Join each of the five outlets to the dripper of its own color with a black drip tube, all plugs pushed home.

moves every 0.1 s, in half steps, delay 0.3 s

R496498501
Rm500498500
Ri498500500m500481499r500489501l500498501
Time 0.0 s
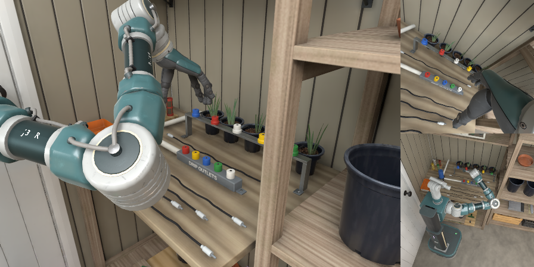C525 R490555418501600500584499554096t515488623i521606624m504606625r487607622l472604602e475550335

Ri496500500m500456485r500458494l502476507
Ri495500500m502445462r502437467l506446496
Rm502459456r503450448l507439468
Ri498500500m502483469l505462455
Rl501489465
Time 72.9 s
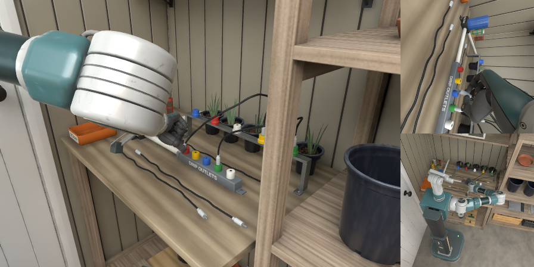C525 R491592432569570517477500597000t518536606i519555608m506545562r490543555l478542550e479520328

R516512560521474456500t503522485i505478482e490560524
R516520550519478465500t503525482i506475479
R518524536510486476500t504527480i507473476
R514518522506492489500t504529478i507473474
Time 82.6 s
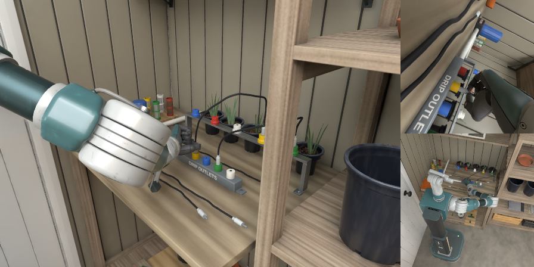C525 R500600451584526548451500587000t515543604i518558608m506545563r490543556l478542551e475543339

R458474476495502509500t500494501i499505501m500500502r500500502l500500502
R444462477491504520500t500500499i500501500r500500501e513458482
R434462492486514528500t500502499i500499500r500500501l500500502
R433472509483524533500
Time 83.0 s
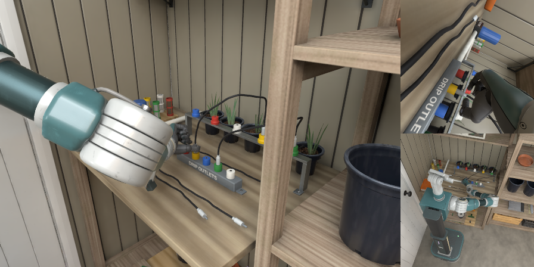C525 R496599450584526548451500587014t517526607i517567608m507544573r490540565l479540557e475542337

R433484523482530537500
R437488526484534537500l500499501
R442490527488534538500
R444492529490534538500e502504575
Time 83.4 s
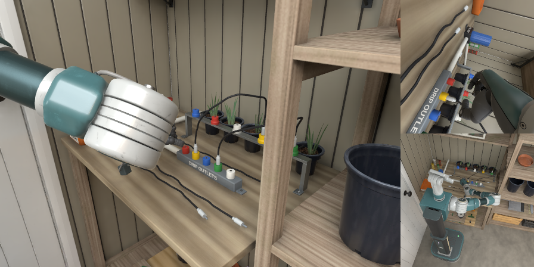C525 R484593448581545537459499591015t517526606i517568608m507544574r490540566l478540559e478535338

R444492529492536538500e498506575
R444494531496536537500e493512572
R446494533498536537500
R446496533500536536500
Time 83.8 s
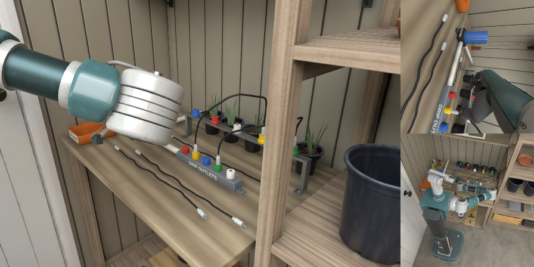C525 R472592453572568514482500598014t517526606i517568608m507544574r490540566l478539560e479535353

R446496533504536538500
R448498530506536538500
R450498530508536535500
R448500530510536535500e475528536
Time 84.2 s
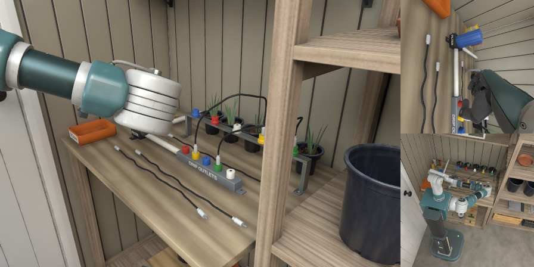C525 R461592459553585496508500600014t517526606i517568608m507544574r490540566l478539560e477538368

R446504531512536535500e474532530
R448506532516536534500e472536525
R448514530517534532500
R448518530519534531500
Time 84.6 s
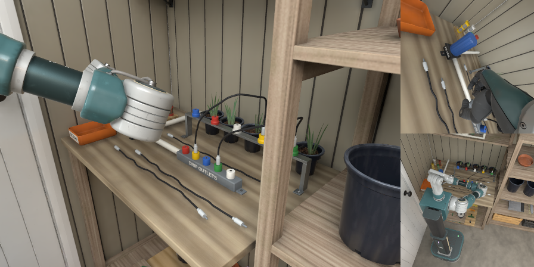C525 R449592465526596491533500594014t517526606i517568608m507544574r490540566l478539560e472545376

R446530529521536529500
R448544529523536529500
R448568529524534527500
R453584526524530523500e444562491
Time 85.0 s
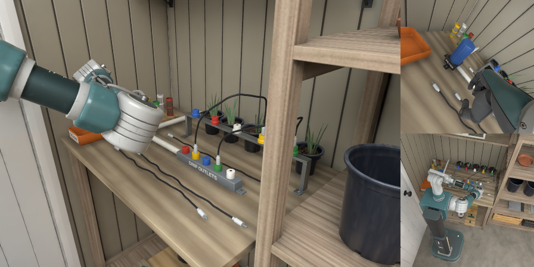C525 R438595472502600499555500583014t517526606i517568608m507544574r490540566l478539560e466553380

R470578517514520512500
R487556506507508505500
R496530501
R500514498
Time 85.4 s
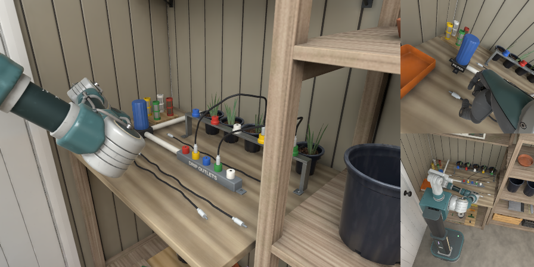C525 R427608478484597517574500568014t517526606i517568608m507544574r490540566l478539560e455566379

hold
R498500500
hold
hold
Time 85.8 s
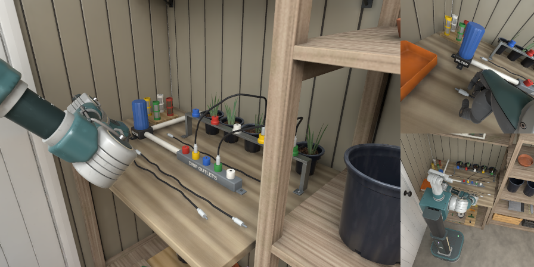C525 R426616479483596520576500565014t517526606i517568608m507544574r490540566l478539560e451570378

R498500502
R501504506500502498500
R501506508
R501508508
R499508506500502500500
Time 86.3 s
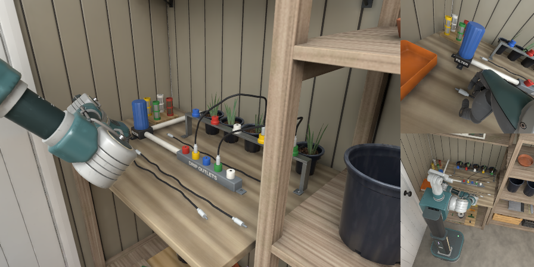C525 R426616479483596520576500565014t517526606i517568608m507544574r490540566l478539560e451570378

R499510506
R499510504
R500510502
R498510502
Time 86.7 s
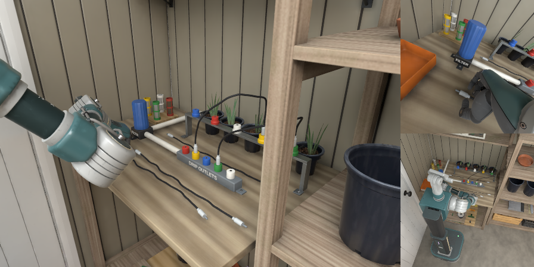C525 R427617481484597520577500564014t517526606i517568608m507544574r490540566l478539560e450570379

R498512500
R498512500
R498512500
R498508500
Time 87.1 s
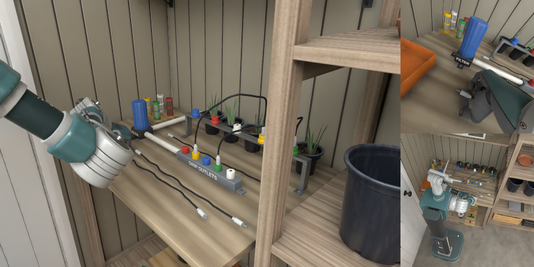C525 R427620481484597520577500564014t517526606i517568608m507544574r490540566l478539560e450571380

R498500500
hold
hold
hold
hold
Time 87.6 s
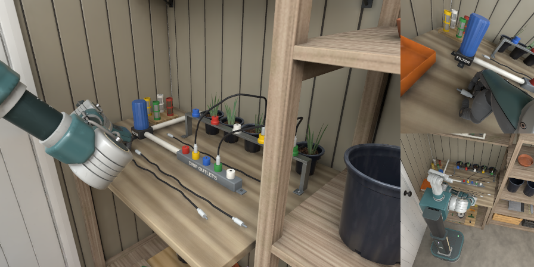C525 R427621481484597520577500564014t517526606i517567608m507544574r490540566l478539560e449571379

Rt500500501
Rt500501500i500499500
Rt500505500i500495500
R496498499
Ri500495500
R498498500i500495500
Rt500501500i500495500
Rt501502500i501495500
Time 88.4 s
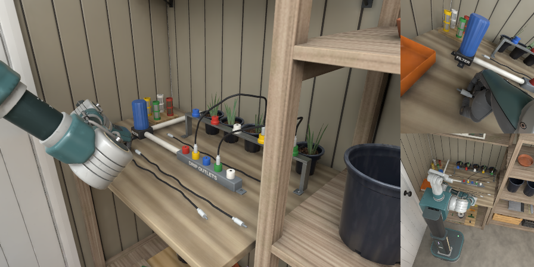C525 R427621481484597520577500564008t517531606i518563608m507544574r490540566l478539560e449571379

Rt501503500i501495500
Rt500504500i501495500
Rt500501499i500498499
Rt500506496i501494495m500500498r500500498l501501498
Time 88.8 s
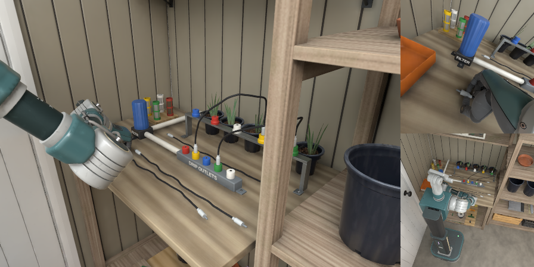C525 R427621481484597520577500564003t518533606i518558608m507544574r490540566l478539560e449571379

Rt501511493i502490492m500500497r500500497
Rt502513493i503489492m500500497l501501497
Rt502513494i503487493m500500497r500500497
Rm500500497r500500497l500500498
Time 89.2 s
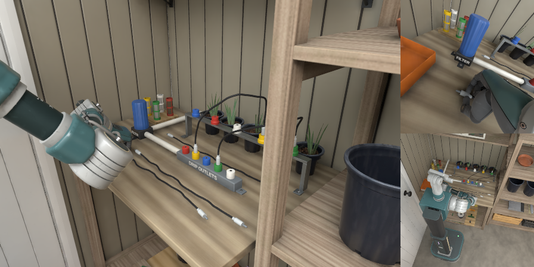C525 R427621481484597520577500564000t517534606i519556607m507544573r490540565l479539559e449571379

Rt501513494m500500497r500500497l500500498
Rm500500497r500500497l500500498
hold
Rm500500497r500501497l500501498
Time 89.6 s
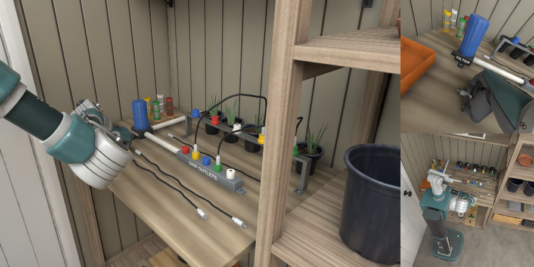C525 R427621481484597520577500564000t518535606i519555608m507544569r490540561l479540556e449571379

hold
Rt501515492i503486491m500500497l500501498
R498498500t503523484i505478482m500501498r499501499
R498494500t505529477i507473475
R498488500r500502499l500501499
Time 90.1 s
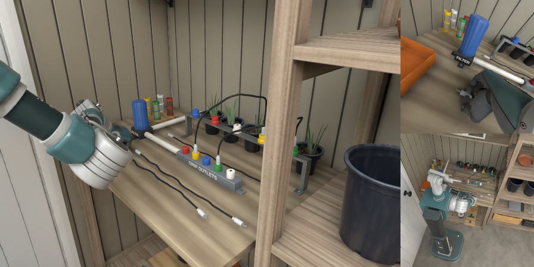C525 R427621481484597520577500564000t518535606i519555608m507544565r490541558l478541553e449571379

R498480500t504530477i507472474
R498454498498500498500t504529478
R497424496m500500499
R493396491491498493500e525466530
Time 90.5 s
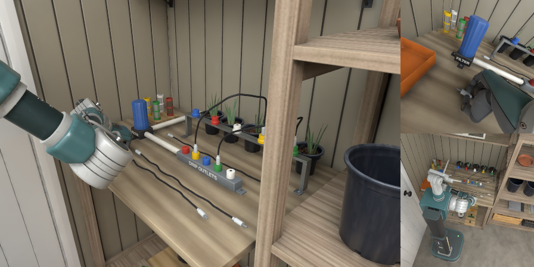C525 R427620481484597520577500564000t519536605i519556608m507545563r490542557l478542552e449571379

R485378484484496486500t504527479i508470472e526452549
R478368477477494481500e521442566
R476368473474494478500e512438575
R475368470472492476500e515418585
